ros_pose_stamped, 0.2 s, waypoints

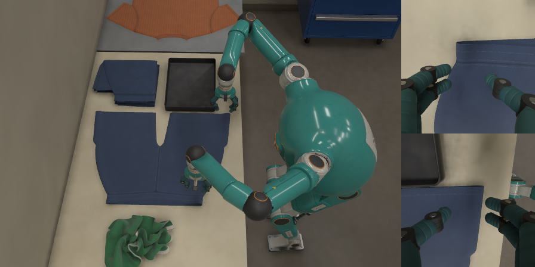R 389 -198 74, -1 -1 -100, -100 0 1, 45, tips 0 -32 146, 12 31 147, -12 31 147. L 510 218 91, -1 0 -100, 99 -10 -1, 44, tips 0 31 146, 12 -30 147, -12 -30 147. Base. Camera 491 1074 1651, 0 -58 -81, -100 0 0
right_pose: {position: {x: 0.3889, y: -0.1984, z: 0.0744}, orientation: {x: 0.707, y: -0.707, z: -0.001, w: 0.006}}
right_gripper: {position: 0.0452}
right_thumb: {thumb_x: 0.0000, thumb_y: -0.0317, thumb_z: 0.1456}
right_index: {index_x: 0.0115, index_y: 0.0306, index_z: 0.1466}
right_middle: {middle_x: -0.0115, middle_y: 0.0306, middle_z: 0.1466}
left_pose: {position: {x: 0.5102, y: 0.2178, z: 0.0907}, orientation: {x: -0.743, y: -0.669, z: 0.002, w: 0.003}}
left_gripper: {position: 0.0442}
left_thumb: {thumb_x: 0.0000, thumb_y: 0.0311, thumb_z: 0.1457}
left_index: {index_x: 0.0115, index_y: -0.0302, index_z: 0.1466}
left_middle: {middle_x: -0.0115, middle_y: -0.0302, middle_z: 0.1466}
base: {forward: 0.0000, left: 0.0000, turn_left: 0.000}

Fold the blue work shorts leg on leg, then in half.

right_pose: {position: {x: 0.3889, y: -0.1984, z: 0.0704}, orientation: {x: 0.707, y: -0.707, z: -0.006, w: 0.003}}
right_gripper: {position: 0.0454}
right_thumb: {thumb_x: 0.0000, thumb_y: -0.0320, thumb_z: 0.1457}
right_index: {index_x: 0.0115, index_y: 0.0310, index_z: 0.1467}
right_middle: {middle_x: -0.0115, middle_y: 0.0310, middle_z: 0.1467}
left_pose: {position: {x: 0.5161, y: 0.2258, z: 0.0787}, orientation: {x: -0.711, y: -0.703, z: 0.002, w: 0.004}}
left_thumb: {thumb_x: 0.0000, thumb_y: 0.0314, thumb_z: 0.1458}
left_index: {index_x: 0.0115, index_y: -0.0306, index_z: 0.1467}
left_middle: {middle_x: -0.0115, middle_y: -0.0301, middle_z: 0.1467}
base: {forward: -0.0003, left: -0.0002, turn_left: 0.000}
